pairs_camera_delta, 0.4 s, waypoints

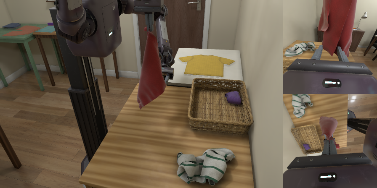R 37 -280 972, 7 84 54, -94 -13 32, 2. L 89 -52 1155, -28 63 -72, -95 -10 28, 49. Base. Camera 820, -8 -84 -54

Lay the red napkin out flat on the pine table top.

R: rotation rx=+0.0 ry=-0.1 rz=+0.0 grip=-2 | L: position x=+0 y=+1 z=-2 rotation rx=+0.0 ry=+0.0 rz=+0.0 grip=-40 | base forward=+0 left=+0 turn_left=+0.0
